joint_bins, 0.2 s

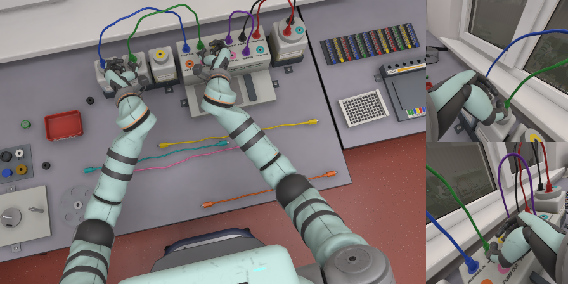R joints 43 6 -18 72 -17 -59 145, 702 -112 853, 78 43 -45, 47 -88 -2, 5, tips 14 27 90, 15 52 91, 5 36 63. L joints 42 9 -22 84 -8 -72 146, 679 100 900, 78 -44 -45, -48 -88 3, 4, tips 15 -27 90, 15 -52 91, 5 -36 62. Torso joints 225. Base. Camera 188 -15 1801, 25 -6 -97, -22 -98 0

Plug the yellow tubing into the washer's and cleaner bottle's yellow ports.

114 141 122 163 157 103 102 16 128 128 128 128 128 128 128 128 128 117 135 124 153 146 109 106 14 128 128 128 128 128 128 128 128 128 128 128 128 128
